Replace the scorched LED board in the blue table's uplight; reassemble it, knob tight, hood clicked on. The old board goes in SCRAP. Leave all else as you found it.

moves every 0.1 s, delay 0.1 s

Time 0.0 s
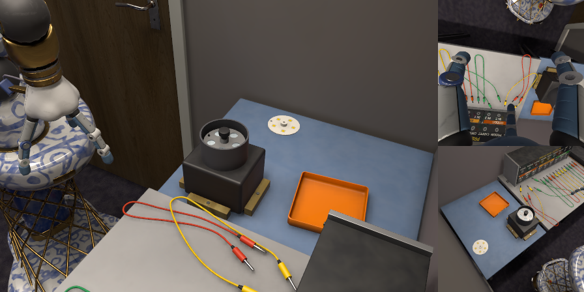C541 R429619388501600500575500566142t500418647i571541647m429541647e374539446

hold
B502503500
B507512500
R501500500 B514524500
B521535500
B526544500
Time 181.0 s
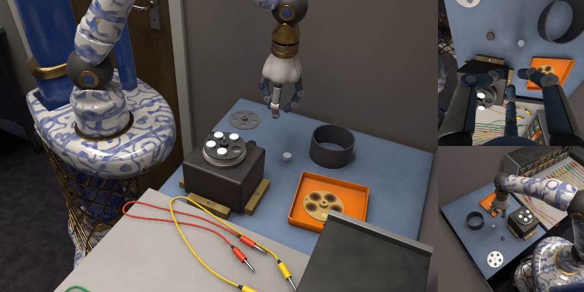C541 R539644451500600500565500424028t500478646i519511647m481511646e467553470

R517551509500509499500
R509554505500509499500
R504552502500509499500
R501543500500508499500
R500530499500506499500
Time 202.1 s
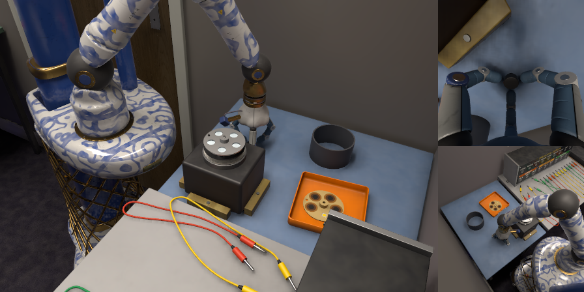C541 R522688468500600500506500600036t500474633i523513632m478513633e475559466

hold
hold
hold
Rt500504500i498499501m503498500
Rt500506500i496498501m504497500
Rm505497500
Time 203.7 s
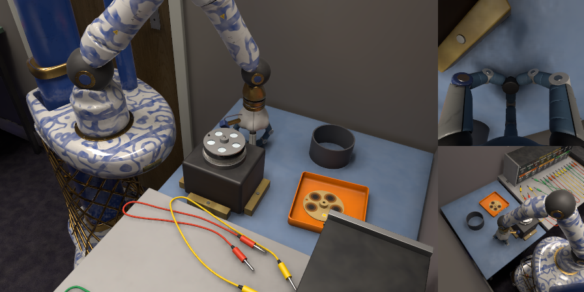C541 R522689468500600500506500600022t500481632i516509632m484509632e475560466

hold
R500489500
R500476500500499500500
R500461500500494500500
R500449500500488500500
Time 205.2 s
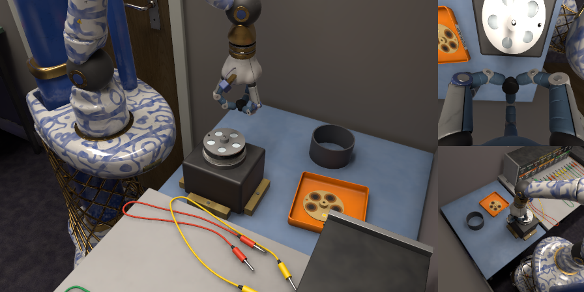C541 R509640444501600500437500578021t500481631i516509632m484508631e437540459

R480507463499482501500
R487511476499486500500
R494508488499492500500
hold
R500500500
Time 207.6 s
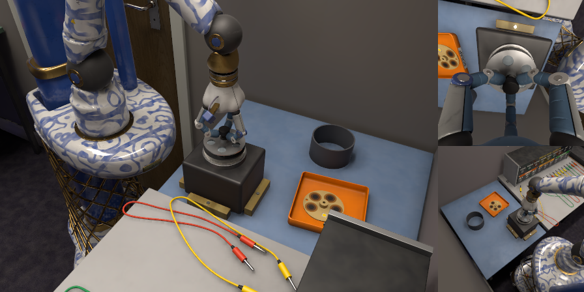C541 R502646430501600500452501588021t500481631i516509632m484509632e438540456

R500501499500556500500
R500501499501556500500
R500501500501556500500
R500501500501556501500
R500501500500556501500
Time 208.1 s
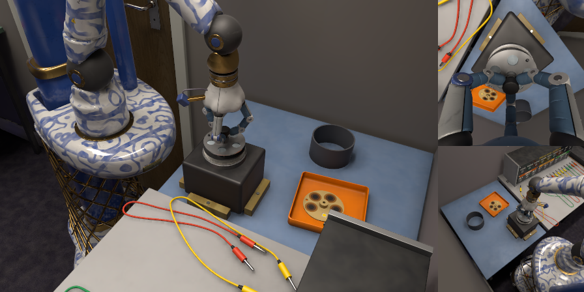C541 R502646430501600500549500587021t500481631i516509632m484509632e438540457

R500501500500555500500
R499500500500555500500
R499500500500556500500
R500501500500556500500
R500501500500555500500
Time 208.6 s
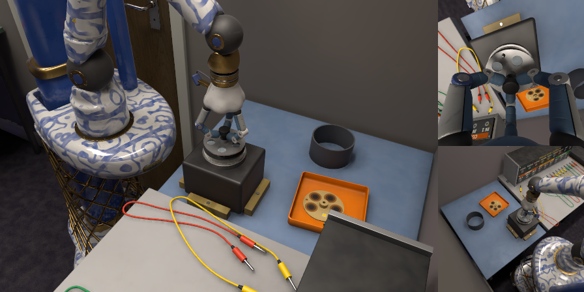C541 R502646430501600500600499505021t500481631i516509632m484509632e439541458

R500501500500555500500
R500500500500555500500
R500500500500555499500
R500501500500555499500
R500501501500555500500
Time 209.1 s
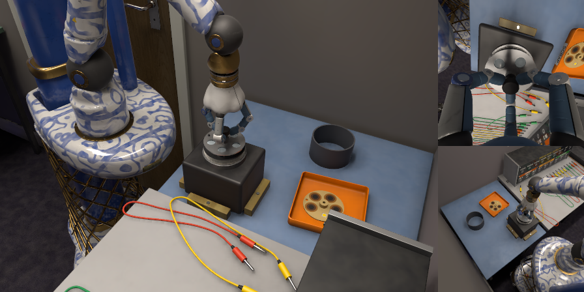C541 R502646429501600500557499418021t500481631i516509632m484509632e439540458

R500500501500555500500
R500500500500555500500
R500501500500555500500
R500501500500555500500
R501500500500555500500
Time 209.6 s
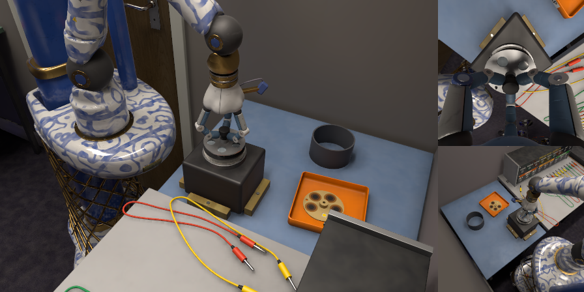C541 R501647430501600500461500408021t500481631i516509631m484509632e439541459

R501500500500555500500m510492493
R501500500500555500500
R501500500499556500500
R501501500499555500500
R501500500500555500500e503501506
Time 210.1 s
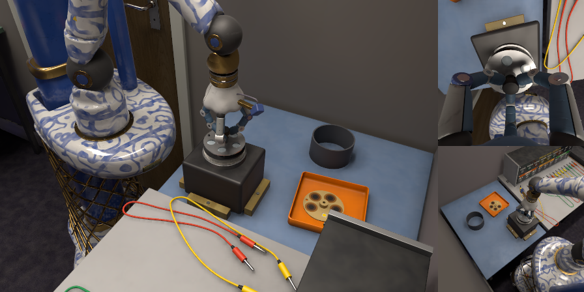C541 R501647430501600500401501485021t500481631i516509632m484508632e440541460

R501500500500551500500
R501501500500533500500
R501500499500512500500
hold
hold
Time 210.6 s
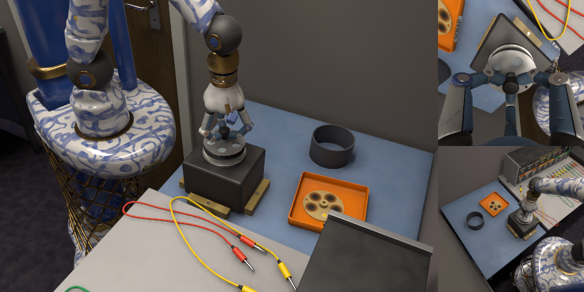C541 R501647430501600500406501534021t500481631i516509632m484508632e440541462

Rt500505497i492494495m508494495
R501499500500499500500t500502499i497498498m503498498
Rt500499500i501500500m499500500
R501499499t500499500i501500500m499500500
R500499499500499500500t500498500i501501500m499500500
R500499500500496500500t500497500i502501500m498501500
R500499500500477500500t500497499i503501499m497501499
R500500500500457500500t500498500
R500500500500447500500i502501500m498501500
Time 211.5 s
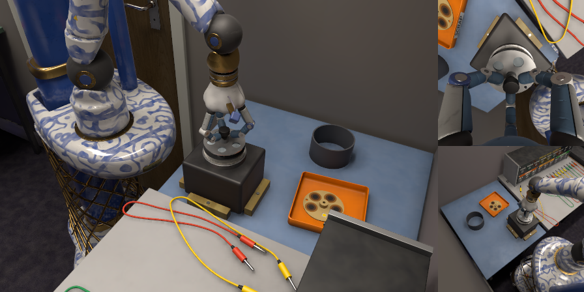C541 R502646430501600500401501511029t500477631i520511632m480510632e440541461

R500500500500445500500t500499501m499502501
R500500500500445500500i501501501
R500500500500444500500
R500499500500444500500
R500499500500445500500
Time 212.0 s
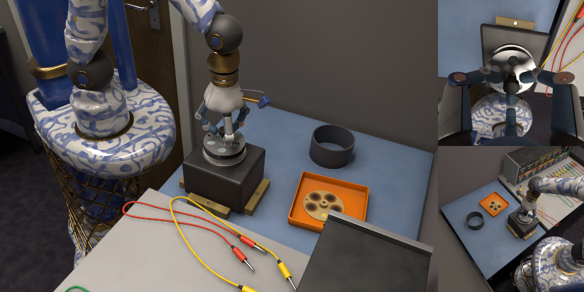C541 R502646430501600500437500422033t500476632i521512632m479512633e439541460

R500500500500445500500
R500500500500445500500
R500500499500445500500
R499500499500445500500
R500500500500445500500
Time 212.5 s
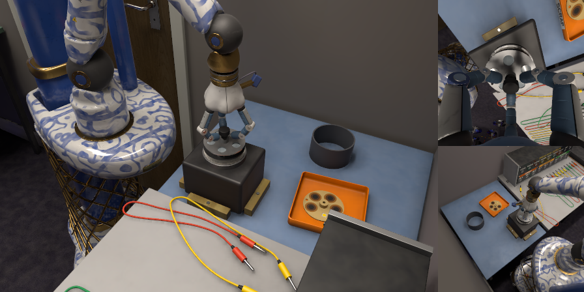C541 R502646430501600500533499406033t500476632i521512632m479512633e439541459

R500500501500446500500
R500500500500445500500
R500500500500445500500
R500500500500445500500
R500500500500445501500
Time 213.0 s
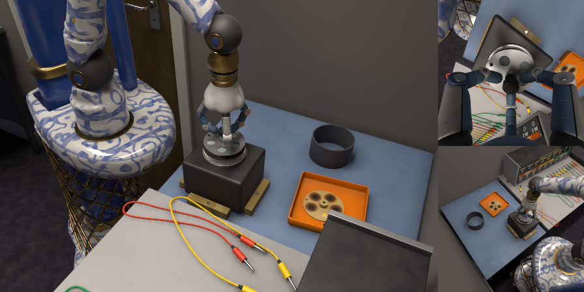C541 R502646430501600500597499477033t500476632i521512632m479512633e438540458

R500500500500445501500
R500500500500445500500
R500499500500445500500
R500499500500445500500
R500500500500445500500
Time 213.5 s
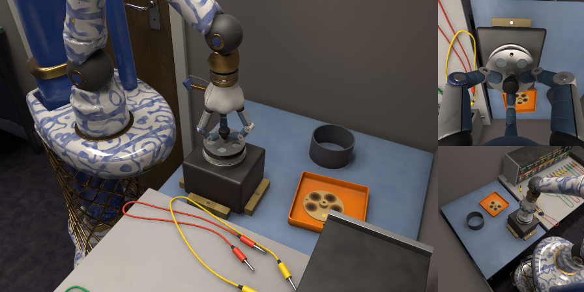C541 R502646430501600500571500570033t500476632i521512632m479512633e438541457

R500500500500444500500
R500500500500444500500
R500500499500445500500
R499500500500445500500
R499500500500445500500
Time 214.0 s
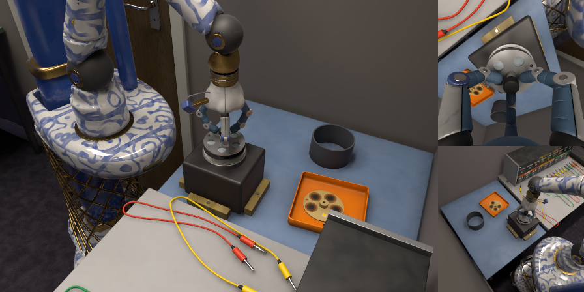C541 R502646430500600500478500597033t500476632i521512632m479512633e438541456

R500499500500445500500e500499502
R500499500500448500500
R500500501500467500500
R500500500500488500500
hold
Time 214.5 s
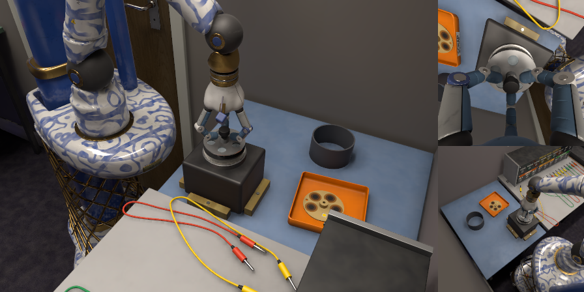C541 R502646430500600500415500552033t500476632i521512632m479512633e438540456

hold
Rt500503500i498499500m502499500
Rt500505500i496498500m504497500
Ri496498500
R500500500500504500500t500504500i496498500m504497500
R500500500500523500500t500500501i498499500m504498500
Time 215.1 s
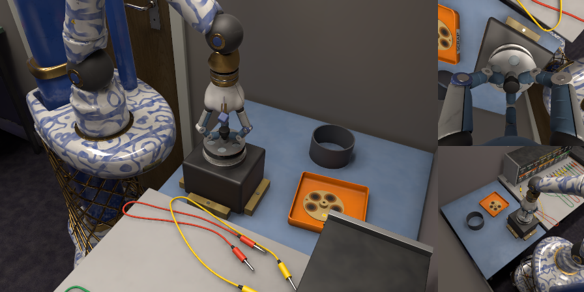C541 R502646430500600500415500553025t500480632i518510633m482510633e438540456

R500500500500543500500t500499500i498499499m502499499
R500500500500553500500t500503497i493496495m506496495
R500500500500555500500t500507495i488494492m510494492
R500500500500555500500t500508495i487494492m512493492
R500499500500555500500m511494493
